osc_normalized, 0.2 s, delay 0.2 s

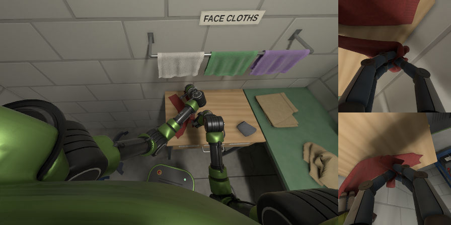R 464 -61 928, 13 36 -92, -96 27 -2, 0, tips 0 -8 145, 12 4 146, -12 5 146. L 698 16 927, 55 6 -83, 59 67 44, 0, tips 0 7 145, 12 -6 147, -12 -5 147. Base. Head 14 60. Camera 95 23 1637, 49 12 -87, 24 -97 0

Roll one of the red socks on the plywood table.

[-0.004, 0.000, 0.002, 0.000, 0.000, 0.000, 1.00, 0.000, 0.000, 0.000, 0.000, 0.000, 0.000, 0.000, 0.000, 0.000, -0.004, 0.000, 0.003, 0.000, 0.000, 0.000, 1.00, 0.000, 0.000, 0.000, 0.000, 0.000, 0.000, 0.000, 0.000, 0.000, 0.001, -0.002, 0.000, 0.000, 0.000]
